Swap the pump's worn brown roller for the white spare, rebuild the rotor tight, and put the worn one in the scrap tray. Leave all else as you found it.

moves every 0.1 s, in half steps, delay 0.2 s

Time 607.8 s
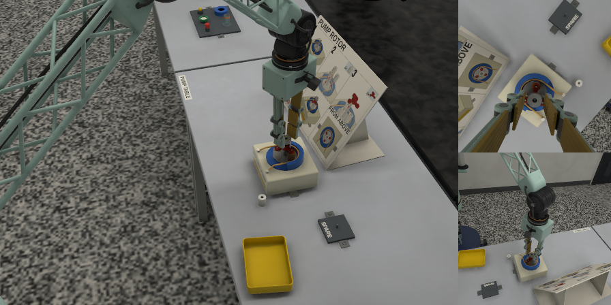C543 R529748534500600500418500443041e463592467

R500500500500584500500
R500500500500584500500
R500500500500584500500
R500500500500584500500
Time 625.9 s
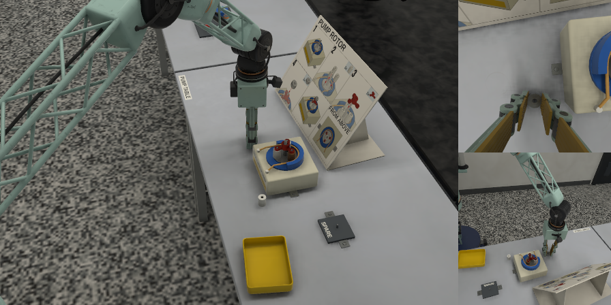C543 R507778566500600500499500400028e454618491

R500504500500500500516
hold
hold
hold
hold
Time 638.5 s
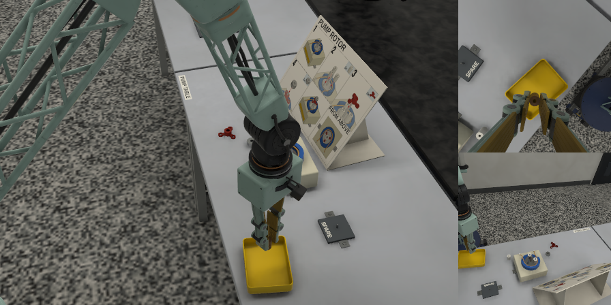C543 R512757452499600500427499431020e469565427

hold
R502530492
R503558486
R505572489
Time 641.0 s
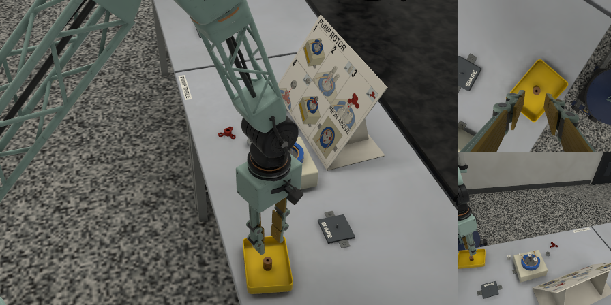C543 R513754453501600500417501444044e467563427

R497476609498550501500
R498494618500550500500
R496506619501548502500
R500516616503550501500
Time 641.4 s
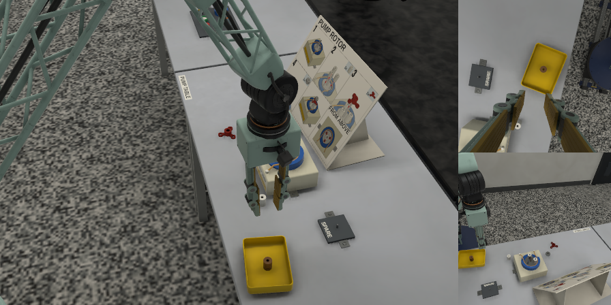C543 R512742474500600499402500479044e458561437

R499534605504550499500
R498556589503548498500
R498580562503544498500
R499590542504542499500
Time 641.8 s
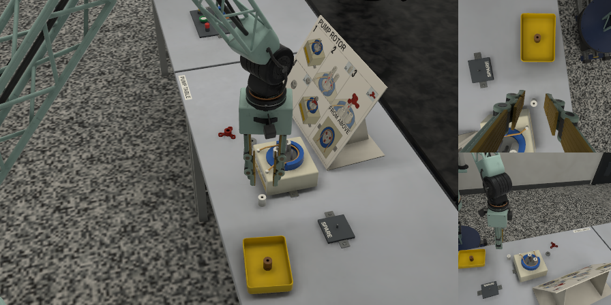C543 R512747496500600498401500516044e458571451

R499578520506540498500
R501558509504534499500
R498530501503520498500
R500512500503508498500
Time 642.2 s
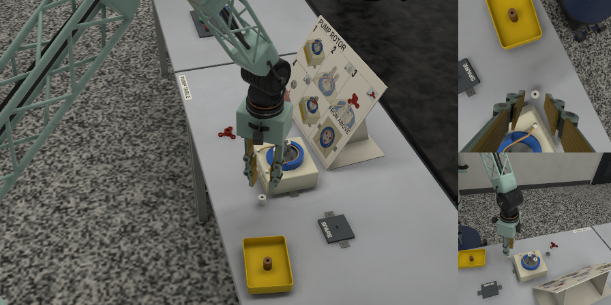C543 R512762504499600498409500541044e462581458

hold
R500500500
hold
hold
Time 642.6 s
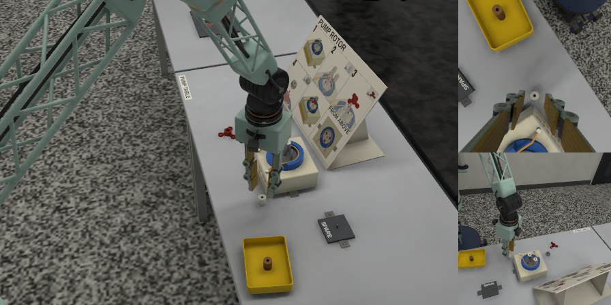C543 R512765504500600500413500550044e464583459

R500518500
R500534500
R498540501
R500530500
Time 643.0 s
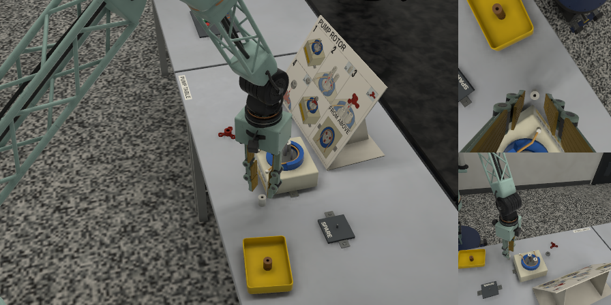C543 R512767504500600500413500550044e464584459

R499522498
R500520500
R500510500
R500504500
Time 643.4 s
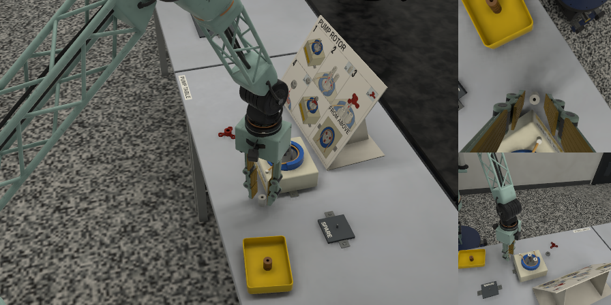C543 R512774504500600500413500550044e467590461

hold
hold
R501500502500500500460
R500498500500500500460
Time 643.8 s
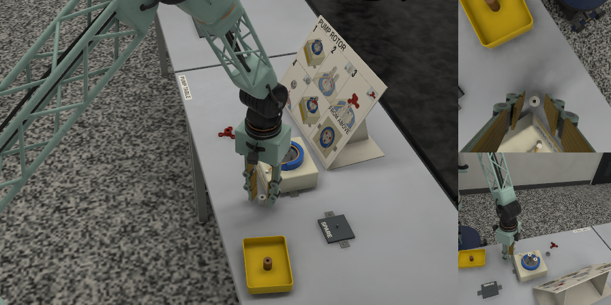C543 R512775504500600500413500550044e467590462

R500500500500500500460
R500500500500500500460
hold
hold
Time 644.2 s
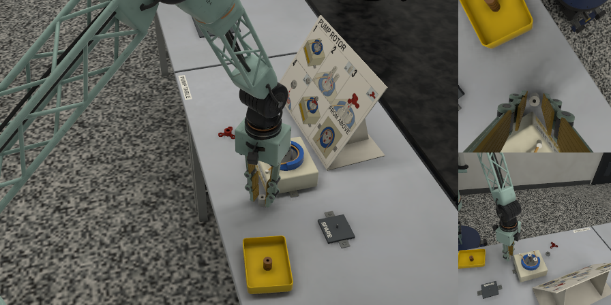C543 R512775504500600500413500550027e467590462

R500496500
R500480500
R500460500500498500500
R500440500500488500500
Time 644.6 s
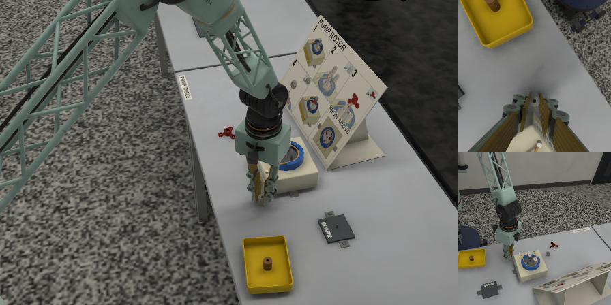C543 R512775504500600500413500550021e466589461

R501430502498474501500
R506410508498458501500
R511398517498446501500
R522396529498438501500
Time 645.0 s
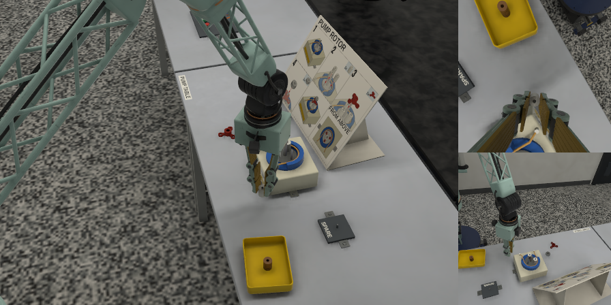C543 R512764504501600501409500541021e463582458

R535410541498434501500
R548440557498430501500
R557466570498430501500
R564492580500432500500
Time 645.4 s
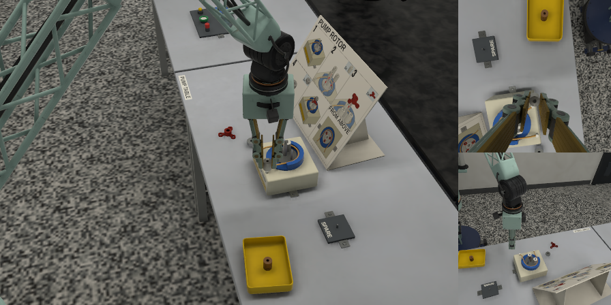C543 R516743509501600500400501499021e457572454

R564508580502434499500
R552520562503440498500
R535530541505450497500
R517536522505470497500
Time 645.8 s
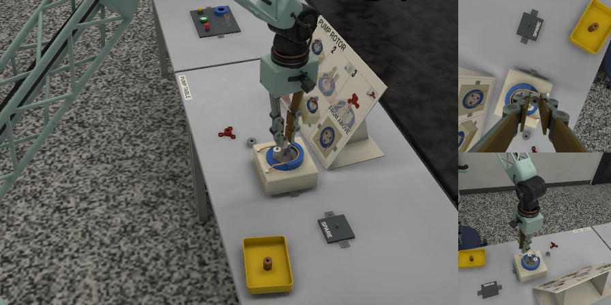C543 R530739526498600498416498446021e464587462

R507540507505488497500
R500528500
hold
R500500500499500498500
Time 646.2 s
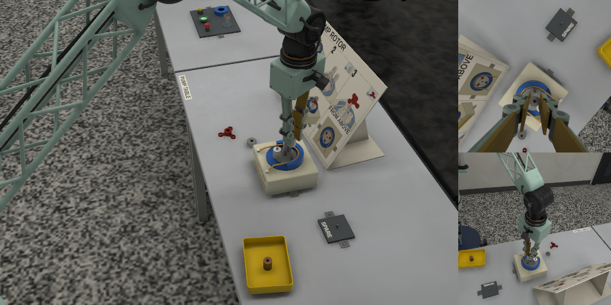C543 R533745530499600499427499432021e466591464

hold
hold
R502504499
R501508497
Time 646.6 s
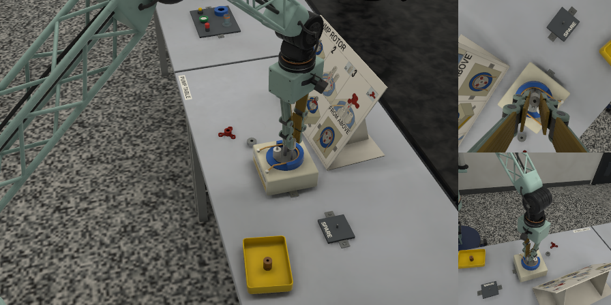C543 R533747530500600500427500432021e465591464

R501512497
R500512500
R500512500
R500516500
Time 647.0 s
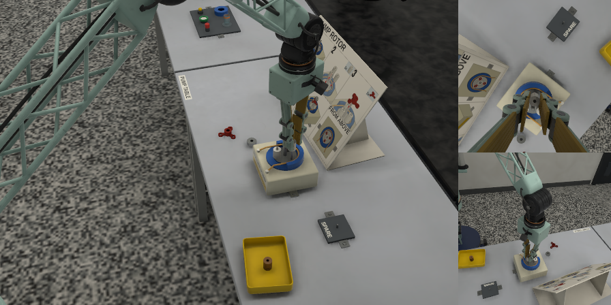C543 R534748530500600500427500432021e466592464

R500518500
R498522501
R498522501
R498524501
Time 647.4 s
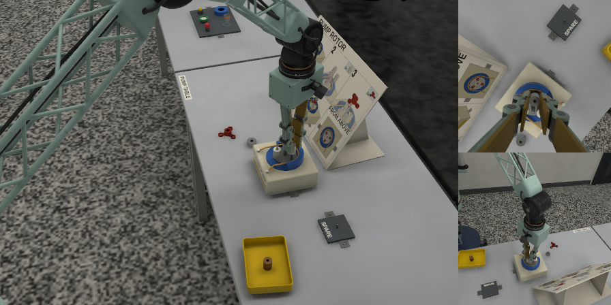C543 R534752530500600500427500432021e467595466

R498524501
R498524501
R498514501
hold
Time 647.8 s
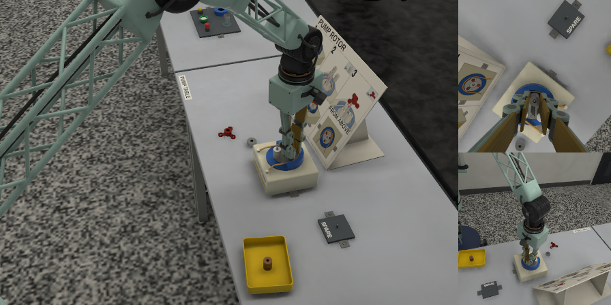C543 R534756530500600500427500432021e468597466

hold
R498504501501500502523
hold
hold
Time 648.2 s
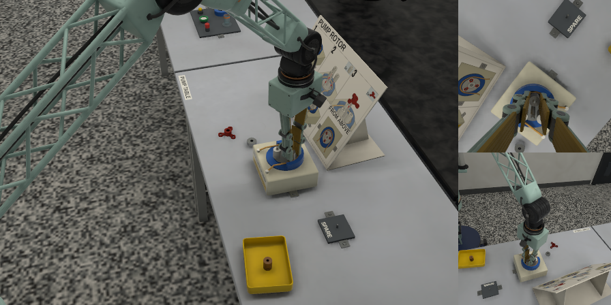C543 R533757530500600500427500432021e468597467

hold
hold
hold
R500486500
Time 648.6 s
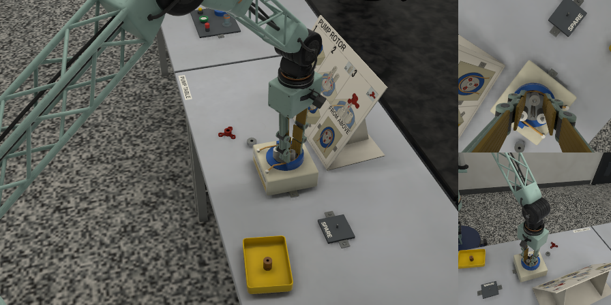C543 R533758530500600500427500432044e468598467

R500460500
R500440500
R499436503
R489446512
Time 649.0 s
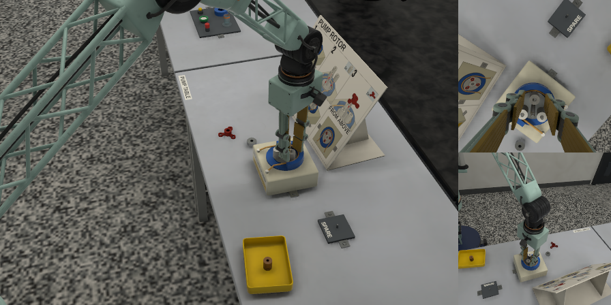C543 R533753530500600500427500432044e466593465

R471458529
R453472552
R433482572
R421492586
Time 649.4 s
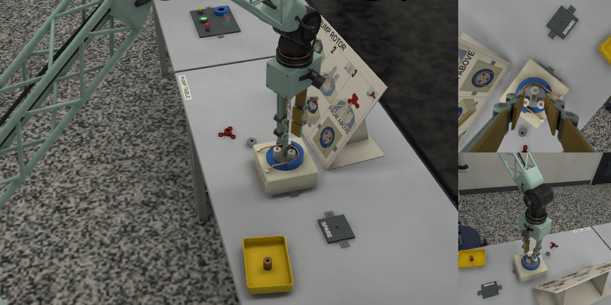C543 R531743533500600501427500432044e463589465

R417498591
R417500588
R417500588
R419506587
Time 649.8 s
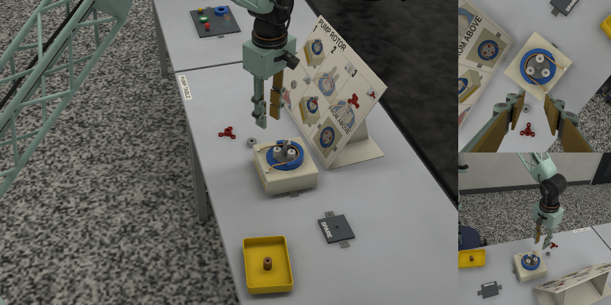C543 R516741549500600500427500432044e453590474

R419518584
R428536576
R442562564
R458588545
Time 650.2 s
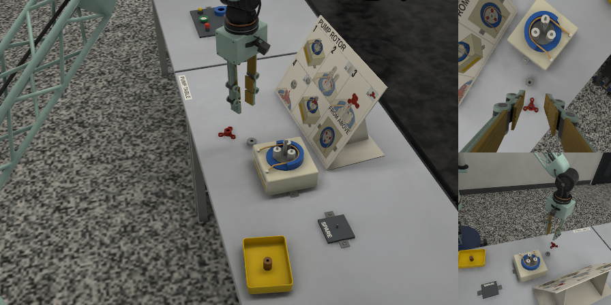C543 R498742568500600499427499432044e443594485

R474602530
R486592515
R496574505
R500544500
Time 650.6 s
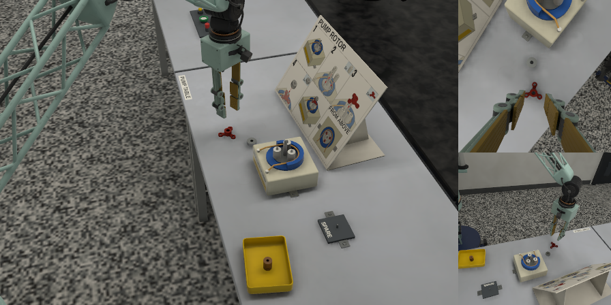C543 R489758578500600498427499432044e440607495

R502520499
hold
hold
hold
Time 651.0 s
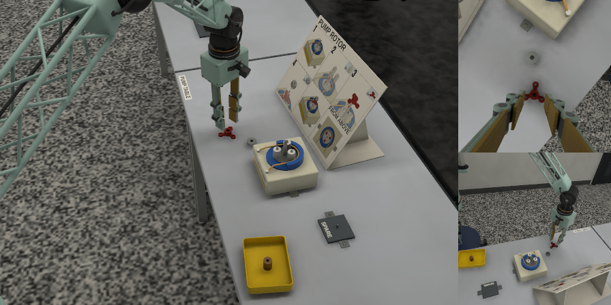C543 R488769579500600500427499432044e441613497

R502520499
R502538499
R503546501
R500532500
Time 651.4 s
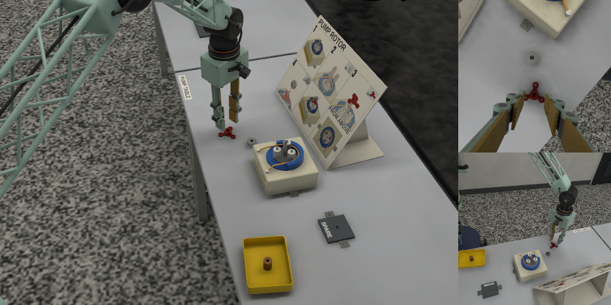C543 R488770579500600500427500432044e441614498

R500514500
hold
hold
R500500500500500500460
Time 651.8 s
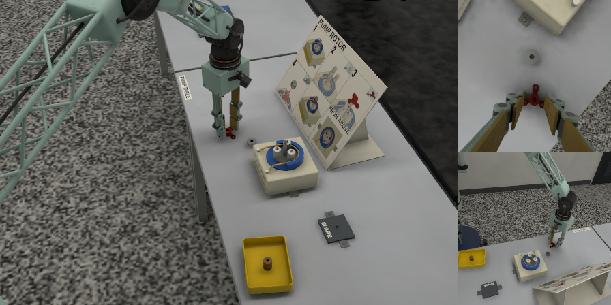C543 R488777579500600500427500432044e442619499

R500500500500500500460
R500500500500500500460
R500500500500500500469
hold
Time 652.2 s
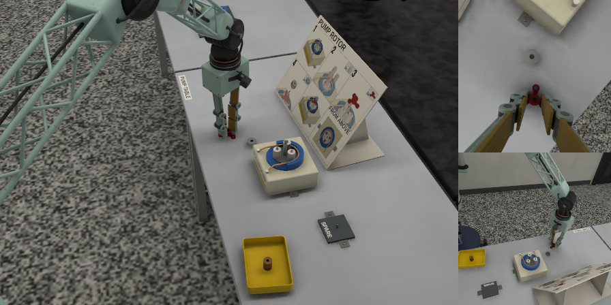C543 R488777579500600500427500432024e442618499

hold
R500496500
R500480500
R500460500
R502440499
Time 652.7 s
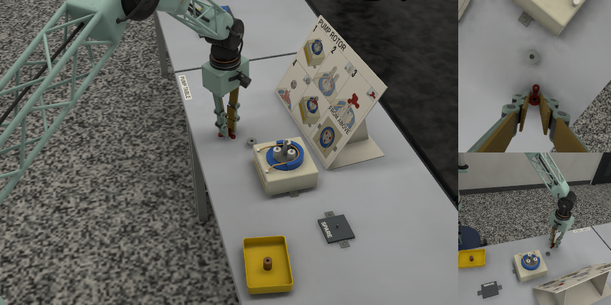C543 R488777579500600500427500432023e442618499

R502426496
R508410490
R516394484
R529396471
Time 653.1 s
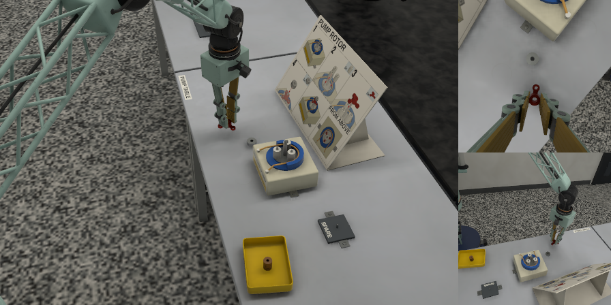C543 R489763578500600501427501432023e440607494

R540412456
R558440439
R571462427
R579486417
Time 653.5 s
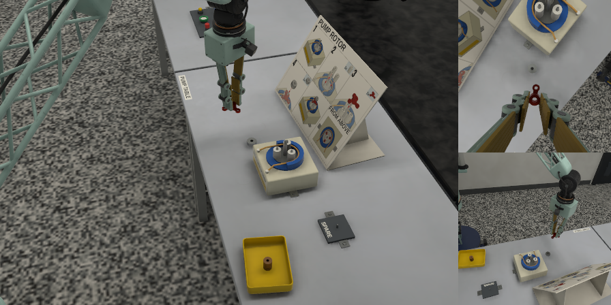C543 R494745573500600501427501431023e441596488

R581496413
R581500413
R581502413
R577502418
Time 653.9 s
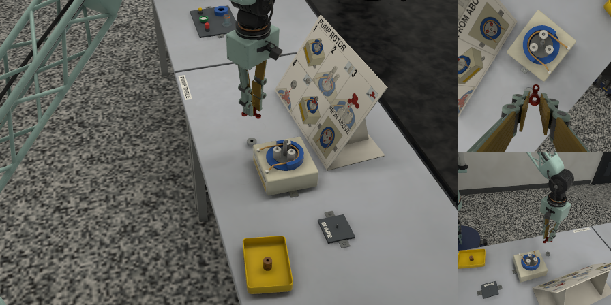C543 R511740554499600501427500432023e453590475

R570510425
R552518445
R534522465
R516514484
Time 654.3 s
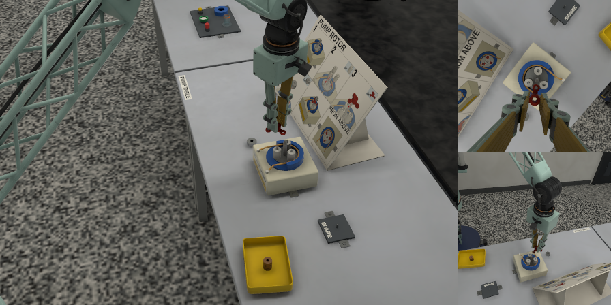C543 R527741537499600501427500432023e462589466

hold
hold
R498500501
hold
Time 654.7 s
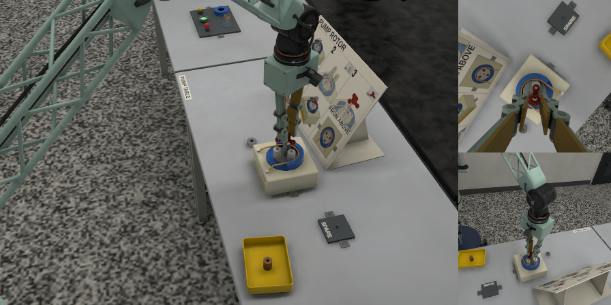C543 R530744534499600500427500432023e463590466

R500504500
R500508500
R498512501
R498514501
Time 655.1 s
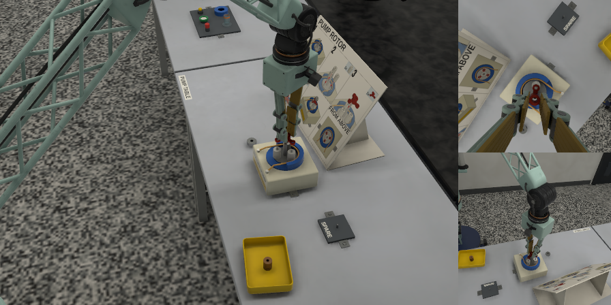C543 R530745534500600500427500432023e463591466

R500520500
R499522498
R499522498
R500518500
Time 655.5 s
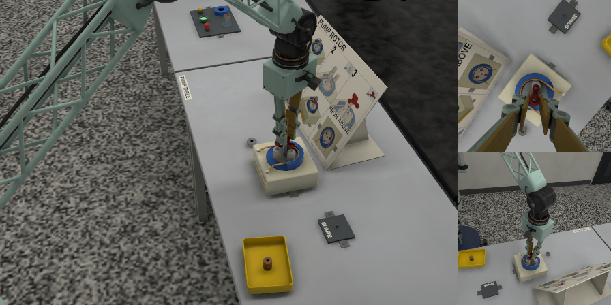C543 R529749534499600500427499432023e464593467

R501516502
R500514500
R500508500
hold
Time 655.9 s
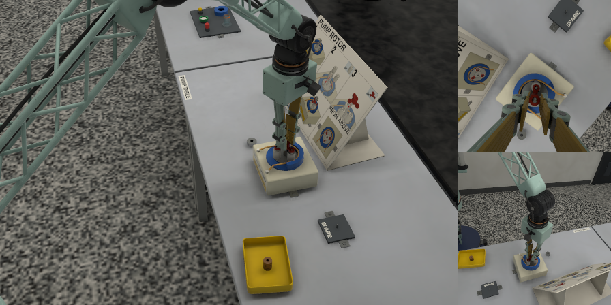C543 R529752534499600500427499432023e465595468

hold
R500504500500500500521
hold
hold
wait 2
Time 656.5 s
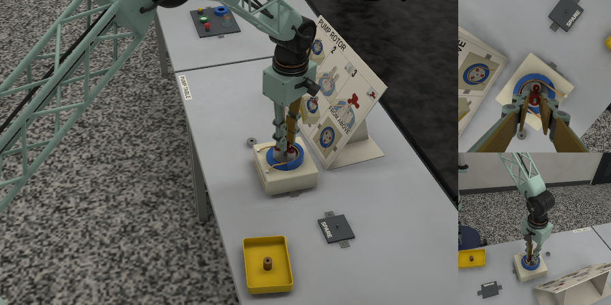C543 R529752534499600500427499432024e465595468

hold
R500490500
R500466500
R495450506501494497500
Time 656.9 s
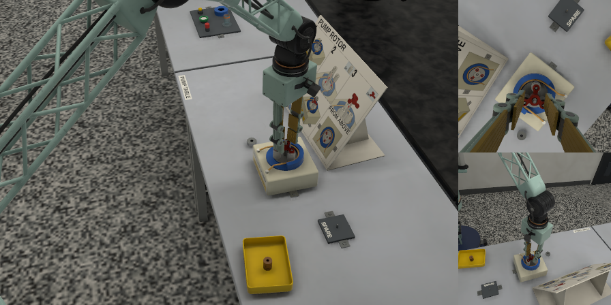C543 R529752534499600500427499432044e465595468

R486450519502486499500
R468466541500476500500
R450476568498470501500
R434490588497468499500
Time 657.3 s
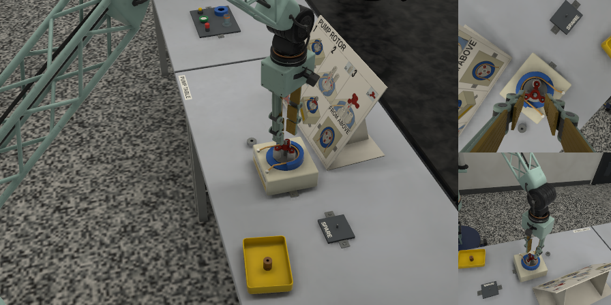C543 R528744536500600501430501428044e462590467

R431506598499466498500
R437534589500464500500
R446560573501464502500
R461588553501466502500
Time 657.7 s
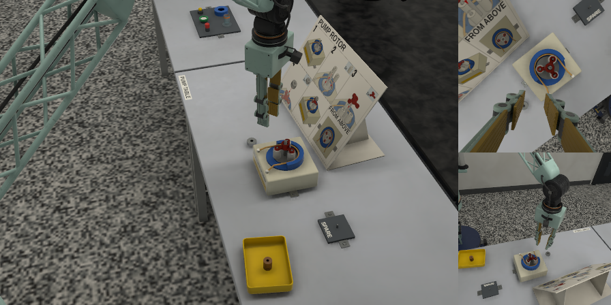C543 R516741553501600500449500414044e454592476

R475604534503466501500
R485598517503468501500
R496578508504472499500
R498548501504480499500
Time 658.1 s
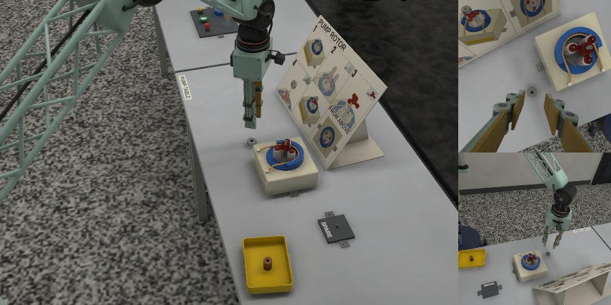C543 R507760565500600498475498403044e451609489

R501522497
hold
hold
hold
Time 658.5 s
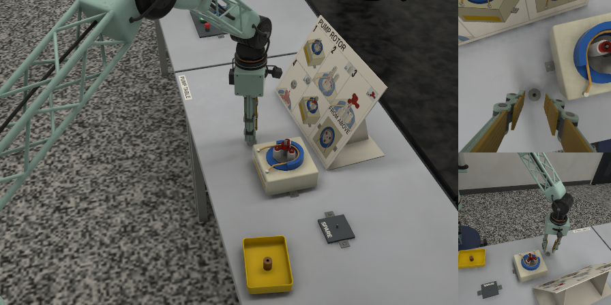C543 R506769566500600499487499401044e452612490

R501518502
R501534502
R501540502
R500530500
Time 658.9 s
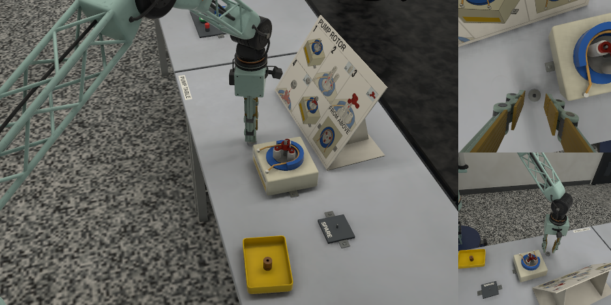C543 R507769566500600500487500401044e453613490

R500522500
R500520500
hold
hold
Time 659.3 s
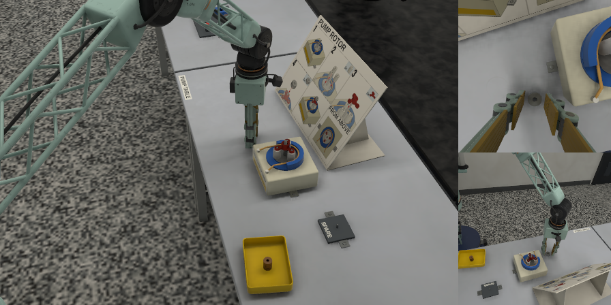C543 R507776566500600500487500401044e454618491

R500500500
hold
hold
hold
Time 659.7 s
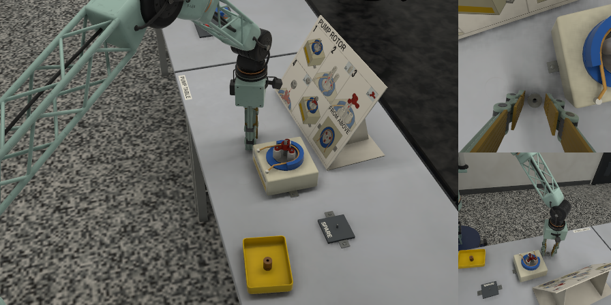C543 R507778566500600500487500401044e454618492

R500500500500500500460
R500500500500500500460
R500500500500500500460
R500500500500500500464
hold
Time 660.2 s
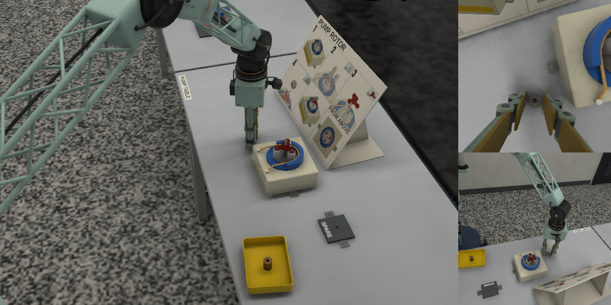C543 R507778566500600500487500401029e454618492

hold
R500488500
R500468500
R502444499500496500500
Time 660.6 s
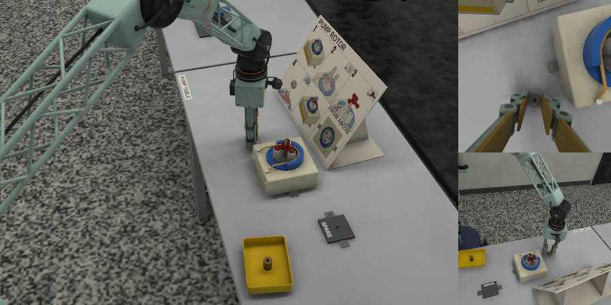C543 R507777566500600500487500401028e454618491

R502428499500488500500
R504414492498480501500
R511396485498474501500
R523392470498468501500
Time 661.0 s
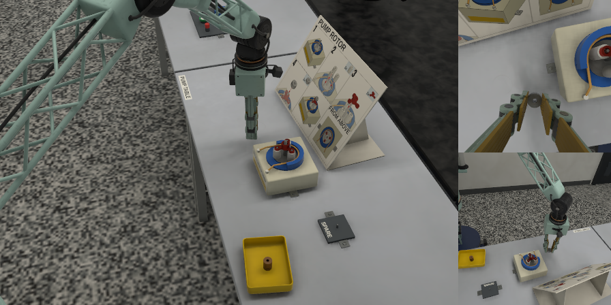C543 R507763565501600501495501400028e452608488

R533400453497464502500
R547430434497464502500
R560458418497464502500
R567484410498464501500
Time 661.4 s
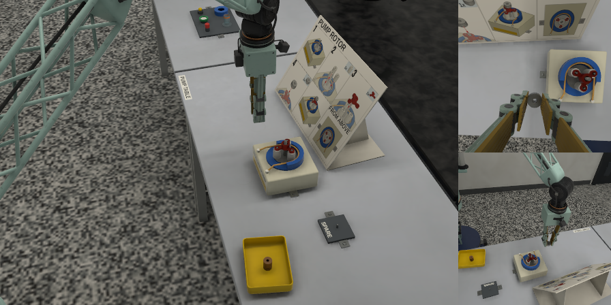C543 R512745558501600501516501401028e451596481

R568502408498464501500
R556512423498468501500
R540520446497470499500
R521518471496478498500
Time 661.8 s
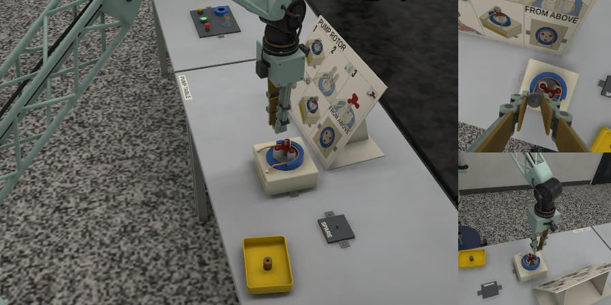C543 R526742540500600501542501409028e459590469

hold
R501502497
hold
R500500500500500500500
